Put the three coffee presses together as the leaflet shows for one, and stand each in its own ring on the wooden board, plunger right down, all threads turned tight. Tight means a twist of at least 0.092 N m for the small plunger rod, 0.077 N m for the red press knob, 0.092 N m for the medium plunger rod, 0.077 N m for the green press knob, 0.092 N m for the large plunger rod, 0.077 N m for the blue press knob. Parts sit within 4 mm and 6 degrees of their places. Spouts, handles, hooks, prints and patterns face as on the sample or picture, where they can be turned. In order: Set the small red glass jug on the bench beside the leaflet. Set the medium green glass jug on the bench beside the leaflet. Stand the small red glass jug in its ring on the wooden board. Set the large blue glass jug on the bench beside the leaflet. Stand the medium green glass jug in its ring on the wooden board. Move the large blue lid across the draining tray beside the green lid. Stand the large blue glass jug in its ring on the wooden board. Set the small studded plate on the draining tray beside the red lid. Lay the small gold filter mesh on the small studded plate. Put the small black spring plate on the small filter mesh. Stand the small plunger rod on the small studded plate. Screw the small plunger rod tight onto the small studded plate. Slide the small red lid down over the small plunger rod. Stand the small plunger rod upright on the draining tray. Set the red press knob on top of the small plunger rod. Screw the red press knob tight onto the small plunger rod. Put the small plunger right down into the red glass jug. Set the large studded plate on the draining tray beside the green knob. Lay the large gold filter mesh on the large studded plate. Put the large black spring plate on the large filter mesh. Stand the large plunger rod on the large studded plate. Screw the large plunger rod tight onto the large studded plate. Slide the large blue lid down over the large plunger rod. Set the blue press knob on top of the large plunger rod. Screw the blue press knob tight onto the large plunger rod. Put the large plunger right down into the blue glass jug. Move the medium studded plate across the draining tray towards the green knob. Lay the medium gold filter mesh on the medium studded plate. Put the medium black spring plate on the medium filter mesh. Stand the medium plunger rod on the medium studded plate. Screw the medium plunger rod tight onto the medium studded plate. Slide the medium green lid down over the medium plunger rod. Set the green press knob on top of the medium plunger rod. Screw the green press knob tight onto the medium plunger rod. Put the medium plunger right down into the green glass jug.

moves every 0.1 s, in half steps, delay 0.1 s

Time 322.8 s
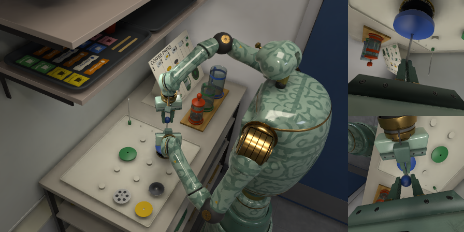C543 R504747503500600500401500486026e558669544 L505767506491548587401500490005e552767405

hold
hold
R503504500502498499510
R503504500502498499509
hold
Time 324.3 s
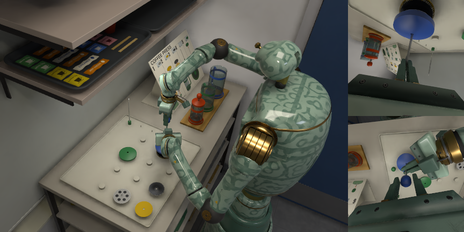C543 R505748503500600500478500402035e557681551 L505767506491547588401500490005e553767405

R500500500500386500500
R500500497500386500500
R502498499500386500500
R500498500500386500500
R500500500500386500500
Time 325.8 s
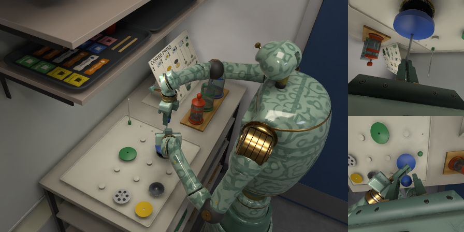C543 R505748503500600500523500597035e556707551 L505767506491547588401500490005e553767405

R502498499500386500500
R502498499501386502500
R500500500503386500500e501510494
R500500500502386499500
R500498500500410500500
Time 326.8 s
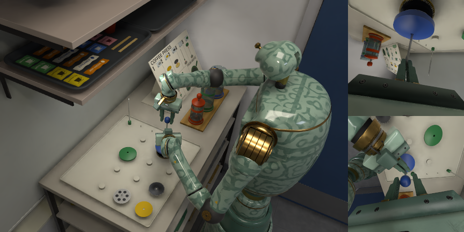C543 R505748503500600500406500534035e557715547 L505767506491547588401500490005e552768405

hold
R500498500
R500498500500524500494
R500498500500570500500
R500500500500602500500
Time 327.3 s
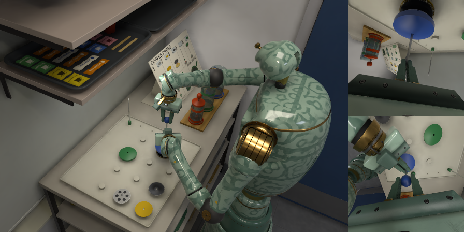C543 R505748503500600500408500540026e557714547 L505767506491547588401501489005e552768405

R500500500500614500500
R502500499500614500500
R502500499500614503500
R502500499500614503500
R502500499500614500500
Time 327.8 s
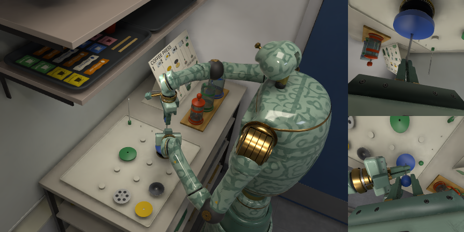C543 R505748503500600500484500599026e556706551 L505767506491547588401500490005e553768405

R502500499500614500500
R502500499498614501500
R502500499498614501500
R502500499500614500500
R500502497500614500500
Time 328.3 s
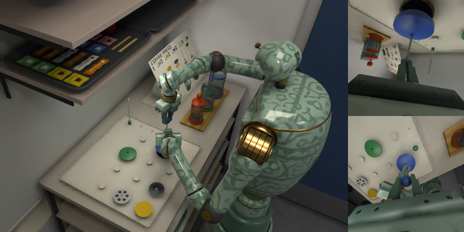C543 R505748503500600500577500564026e556696553 L505767506491547588401500490005e553768405

R500502497501614502500
R502502499501614502500
R502502499500614503500
R502502499500614503500
R502502499501614502500
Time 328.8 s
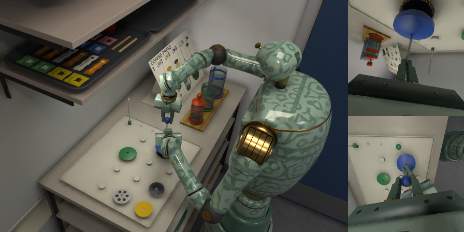C543 R505747503500600500594500466026e556687553 L505767506491547588401500489005e553768405

R500502497500614500500
R500502497501614502500
R500504500501614502500
R500504500501614502500
R500504500501614502500
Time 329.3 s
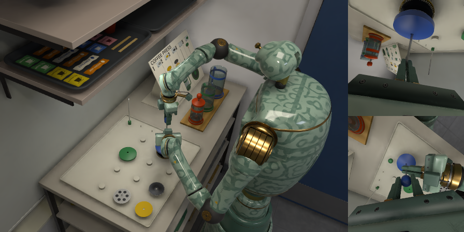C543 R505747503500600500518500402026e557678550 L505767506491547588401500489005e552768405

R500504500501614502500
R501504502501614502500e503478488
R501504502503614500500e499496493
R501504502503614500500
R501504502503614500500
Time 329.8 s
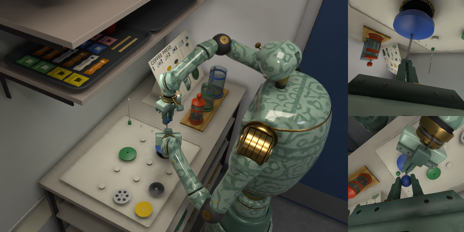C543 R505747503500600500424499435026e558672547 L505767506491548587401500490005e552767405

R501504502503588500500
R501504502503546500500
hold
hold
hold
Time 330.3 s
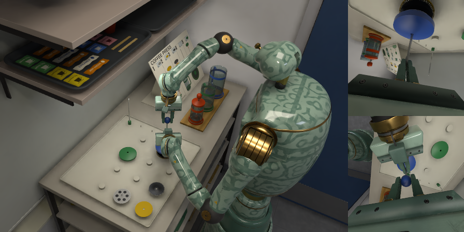C543 R504747503500600500400500492026e559668544 L505767506491548587401500490005e552768405

R503504500500498500510
R504504502500498500509
hold
hold
R500498500500474500500
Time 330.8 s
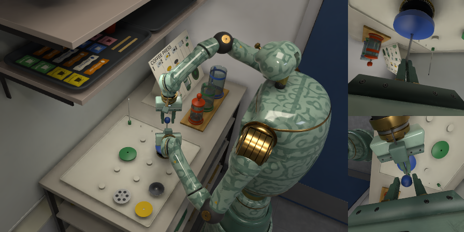C543 R505748503500600500400500492035e559668544 L505767506491547588401500490005e552768405

R499498498500430500500
R499498498499398498500
R500500500499386498500
R500500500499384498500
R502500499500384500500
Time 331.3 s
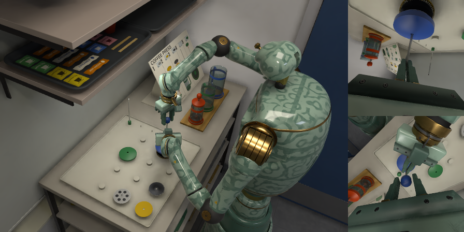C543 R505748503500600500432500426035e558674548 L505767506491547588401500490005e552768405

R500498500500386500500
R500498500500386500500
R500498500499388498500
R502500499502386499500
R500500500500386500500
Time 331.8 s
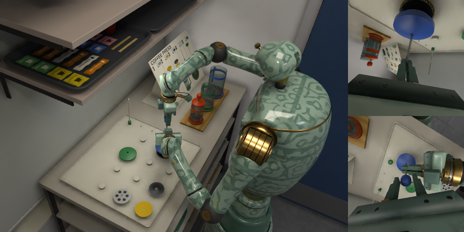C543 R505748503500600500529500404035e557685552 L505767506491547588401500490005e552768405

R502500499500386500500
R500500500500386500500
R500500500500386500500
R500498500502386499500
R502498499502386499500
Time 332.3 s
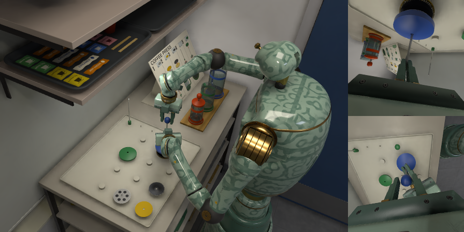C543 R505748503500600500597500477035e556694553 L505767506491547588401500490005e552768405

R502498499500386500500
R500500500500386500500
R500500500500386500500
R502500499500384500500
R502498499500386500500
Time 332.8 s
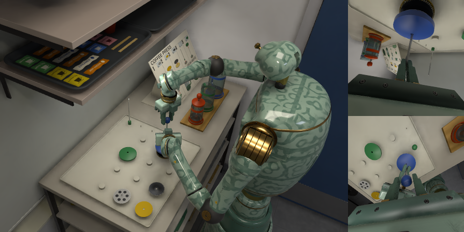C543 R505748503500600500569500573035e556702552 L505767506491547588401500490005e552768405

R500498500502386499500
R500500500502386499500
R500500500500386500500
R500498500500386500500
R500498500500386500500
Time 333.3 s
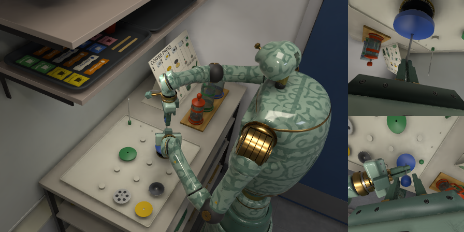C543 R505748503500600500471500596035e557710550 L505767506491547588401500490005e552768405

R500500500500386500500e501508494
R500500500500386500500
R500498500501410502500
R502500499500454500500e500504497
R502500499
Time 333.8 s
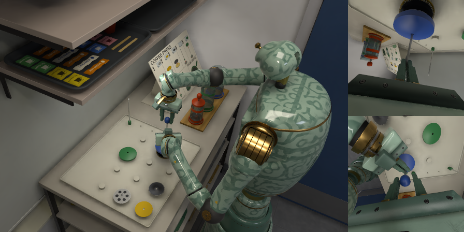C543 R505748503500600500406500535035e557715548 L505767506491547588401500490005e553768405

hold
R502500499500502500486
hold
hold
hold
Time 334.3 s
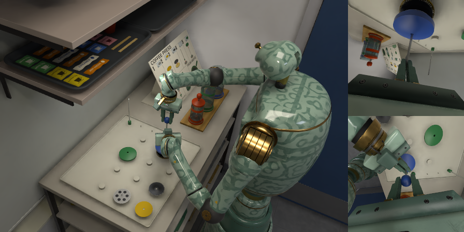C543 R505748503500600500406500534026e557714548 L505767506491547588401500489005e552767405

R500500503501524502500
R501500502501568502493
R500500500500602500504
R500500500500614500500
R500500500500614500500
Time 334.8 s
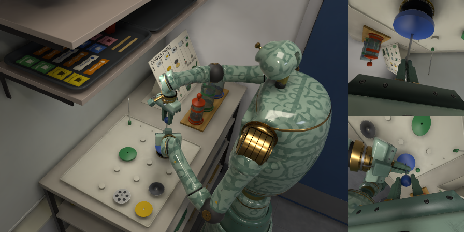C543 R505748503500600500436500577026e557710550 L505767506491547588401500489005e552767405

R502500499500614500500
R502500499501616502500e499474508
R502500499501616502500
R502500499498614501500
R502502499498614501500
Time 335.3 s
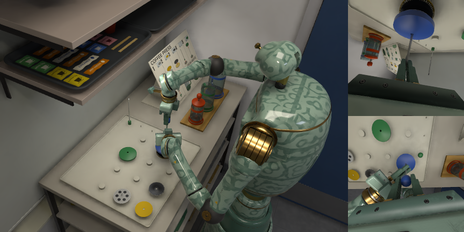C543 R505748503500600500535500594026e556702552 L505767506491547588401500490005e552768405

R502502499500614500500
R502502499500614500500
R502502499501614502500
R502502499501614502500
R502502499500614500500
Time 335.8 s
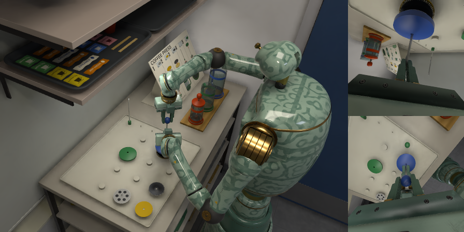C543 R505748503500600500599500517026e556693553 L505767506491547588401500490005e552768405

R500502497500614500500
R500502497501614502500
R502502499501612502500
R502504499501614502500
R502504499501614502500
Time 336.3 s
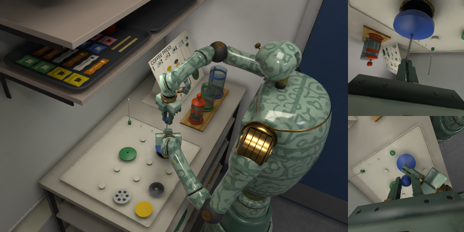C543 R505748503500600500565500424026e557684552 L505767506491547588401500489005e552768405

R502504499501614502500
R502504499501614502500
R500504500501614502500
R500504500501614502500
R500504500501614502500e503480488
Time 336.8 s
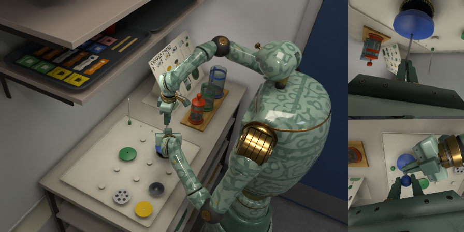C543 R505748503500600500466500406026e557675549 L505767506491548587401500490005e552768405

R501504502501614502500e499492493
R501504502503614500500e498504497
R501504502503614500500
R501504502503588500500
R503504500503546500500
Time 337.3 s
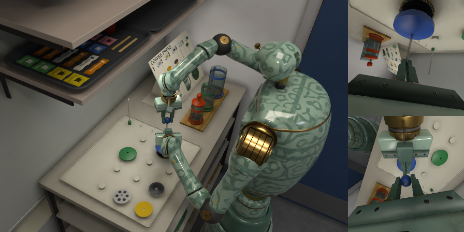C543 R504747503500600500402500480026e558672546 L505767506491548587401500490004e552768405

hold
hold
R503504500500500500510
R503504500500500500509
R500502500500492500500
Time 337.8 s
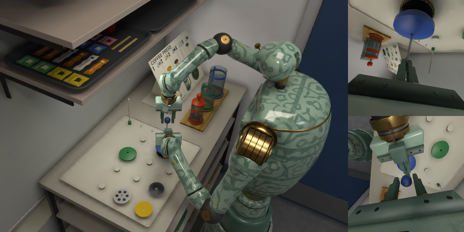C543 R505748503500600500400500492036e558670545 L505767506491547588401500490005e552768405

R500498500500452500500
R502498499499410498500
R500498500499390498500
R499498498499388498500
R500498500500388500500
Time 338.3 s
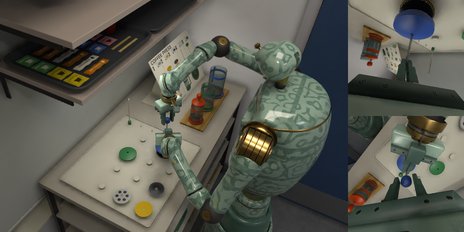C543 R505748503500600500425500434035e557675549 L505767506491547588401500490005e552768405

R502500499500386500500
R502500499500386500500
R500498500499386498500
R500498500499386498500
R500500500500388500500
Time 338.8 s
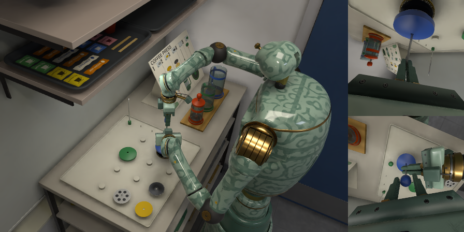C543 R505748503500600500518500402035e556685552 L505767506491547588401500490005e552768405

R500500500500388500500
R500498500500388500500
R500498500500388500500
R502500499500388500500
R502500499502386499500
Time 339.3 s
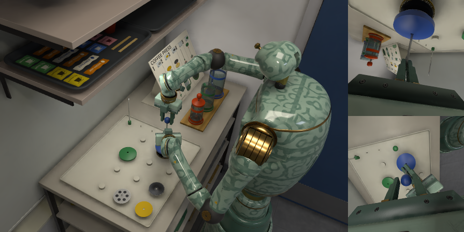C543 R505748503500600499593500464035e556694554 L505767506491547588401500490005e552768405

R502500499502386499500
R499498498500388500500
R500498500500388500500
R500500500500386500500
R502500499500386500500
